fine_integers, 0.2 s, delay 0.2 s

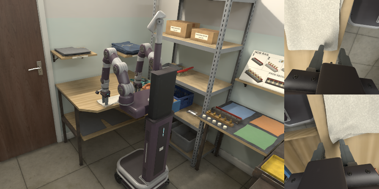R 355 -193 842, 0 0 -100, 100 -5 0, 40. L 370 183 843, 1 0 -100, -100 6 -1, 39. Base. Camera -1065 1080 1744, 66 -62 -43, -66 -74 6
35518,-19278,84212,22784,21614,-29,3987,37004,18344,84292,-21488,22777,-114,3937,0,0,0

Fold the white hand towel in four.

36645,-20745,89396,22786,21612,-23,4987,38341,20034,89659,-21510,22816,-38,5037,3,3,2
